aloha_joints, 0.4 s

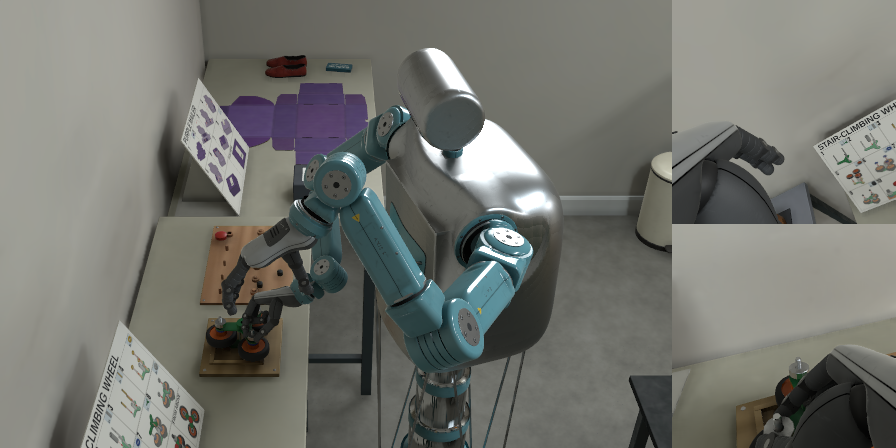R joints 32 44 -87 114 153 76 -19, 410 -155 76, 57 48 -67, 64 -77 0, 6, tips 18 32 123, 15 63 124, 6 45 62. L joints 105 50 -47 91 74 -113 32, 465 328 592, 0 0 -100, -100 0 0, 96, tips 15 12 123, 21 -106 124, 4 -106 125. Torso joints 456. Base. Camera 668 1327 1437, -24 -78 -58, -96 29 0
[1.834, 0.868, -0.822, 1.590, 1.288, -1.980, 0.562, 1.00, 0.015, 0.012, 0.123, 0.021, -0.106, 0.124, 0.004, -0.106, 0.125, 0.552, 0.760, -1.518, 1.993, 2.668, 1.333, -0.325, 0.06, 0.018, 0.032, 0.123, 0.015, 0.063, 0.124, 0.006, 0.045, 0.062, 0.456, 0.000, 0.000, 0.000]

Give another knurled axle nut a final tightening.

[1.836, 0.872, -0.818, 1.605, 1.294, -1.987, 0.572, 1.00, 0.015, 0.012, 0.123, 0.021, -0.106, 0.124, 0.004, -0.106, 0.125, 0.509, 0.688, -1.481, 1.985, 2.666, 1.497, -0.298, 0.00, 0.023, 0.075, 0.099, 0.026, 0.016, 0.096, 0.006, 0.045, 0.062, 0.456, 0.000, 0.000, 0.000]
